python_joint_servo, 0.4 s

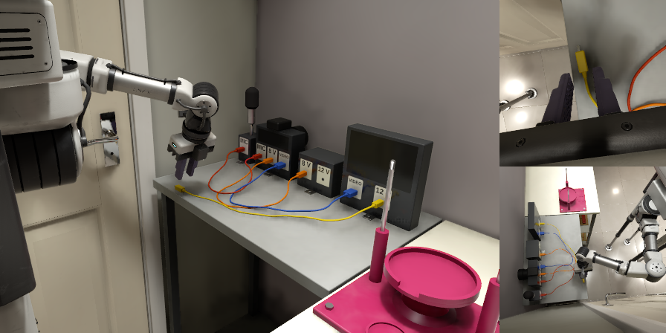R joints -68 102 101 113 -77 -89 -126, 699 188 59, 7 40 -92, 99 -17 0, 25. Torso joints 680. Base. Camera 1 -508 443, 77 54 -35, 58 -82 2
arm.servo_j([-1.186, 1.782, 1.759, 1.980, -1.351, -1.553, -2.206])
arm.gripper.move(0.025)
torso.move(0.680)
base.move(0.000, 0.000, 0.000)

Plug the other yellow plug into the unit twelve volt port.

arm.servo_j([-1.188, 1.727, 1.842, 1.944, -1.269, -1.490, -2.195])
torso.move(0.679)
